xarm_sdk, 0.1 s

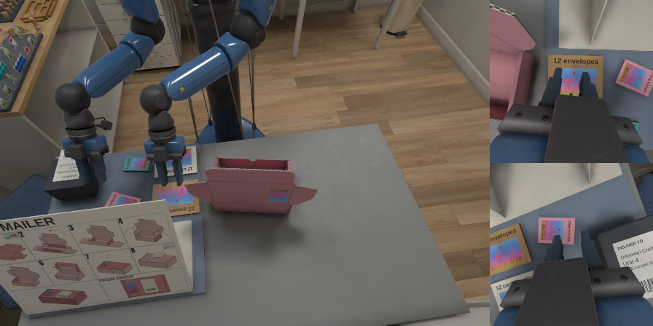R 457 -390 117, 56 -10 -82, -18 -98 0, 32. L 496 -170 117, 57 -3 -82, -14 -99 -6, 32. Base. Camera 843 7 761, -50 4 -86, 13 99 -2
right.set_servo_cartesian([457.5, -390.4, 116.7, -179.9, -34.9, -10.2])
right.set_gripper_position(293)
left.set_servo_cartesian([495.8, -170.0, 116.6, -176.0, -34.8, -10.2])
left.set_gripper_position(291)
base.move(0.0, 0.0, 0.0)

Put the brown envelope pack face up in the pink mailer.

right.set_servo_cartesian([461.9, -380.2, 113.1, -180.5, -32.6, -8.7])
right.set_gripper_position(4)
left.set_servo_cartesian([496.1, -163.4, 113.1, -176.8, -32.8, -8.8])
left.set_gripper_position(2)
base.move(0.1, -0.3, 0.0)
